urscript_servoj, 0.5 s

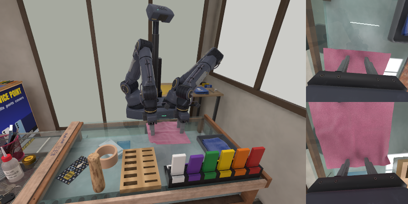R joints -52 49 -45 98 22 51 88, 458 -53 941, -1 7 -100, 100 6 0, 46. L joints 8 39 32 103 -46 60 -37, 447 112 940, 0 0 -100, 100 6 0, 46. Torso joints 532. Base. Camera 1122 -107 1405, -91 8 -40, 8 100 2
servoj([-0.9081, 0.8481, -0.7882, 1.7139, 0.3847, 0.8858, 1.5396]) # right
rq_move(149) # right
servoj([0.1324, 0.6804, 0.5637, 1.8035, -0.8030, 1.0474, -0.6406]) # left
rq_move(149) # left
set_torso([0.532])
set_base([0.000, 0.000, 0.0000])

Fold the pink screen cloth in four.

servoj([-0.8970, 0.8610, -0.7782, 1.7170, 0.3930, 0.8664, 1.5324]) # right
servoj([0.1315, 0.6974, 0.5512, 1.8072, -0.8178, 1.0279, -0.6326]) # left
